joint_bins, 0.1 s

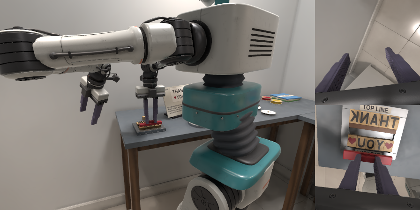R joints 90 -3 -103 94 -90 77 119, 339 90 867, -1 0 -100, -37 -93 0, 29. L joints 76 72 -86 125 -127 73 -20, 480 332 914, 48 10 -87, -85 -18 -49, 80. Torso joints 374. Base. Camera -264 559 1174, 73 -62 -29, -65 -76 -1

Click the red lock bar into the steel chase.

126 128 126 127 126 126 128 38 128 128 128 128 128 128 128 160 128 128 128 128
